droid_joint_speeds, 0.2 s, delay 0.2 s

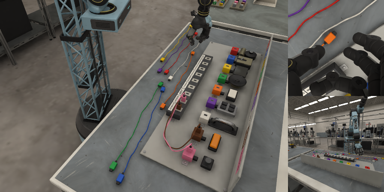R joints 2 35 2 117 12 29 -44, 631 36 99, -1 13 -99, 84 54 6, 35, tips 0 -33 176, 30 39 179, 0 25 178, -30 -25 119. Torso joints 634. Base. Camera 528 -1200 773, -13 71 -69, 98 18 0

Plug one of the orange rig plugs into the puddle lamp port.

[-0.52, 0.07, -0.48, 0.05, 0.15, -0.09, 1.06, 0.77, 0.000, 0.000, 0.000, 0.000, 0.000, 0.000, 0.000, 0.000, 0.000, 0.000, 0.000, 0.000, -0.004, 0.000, 0.000, 0.00]
